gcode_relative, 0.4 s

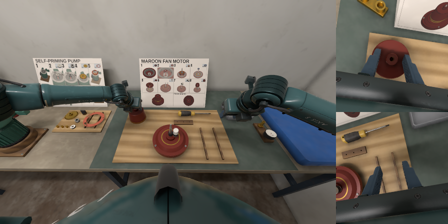R 447 -248 987, 46 -3 -89, -4 -100 1, 42. L 596 182 890, 53 -5 -85, -9 -100 0, 46. Base. Head 0 45. Camera 111 0 1338, 71 0 -70, 0 -100 0

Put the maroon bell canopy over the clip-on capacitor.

T2 G91 G1 X0.0 Y0.0 Z0.0 A0.0 B0.0 C0.0 S11.3
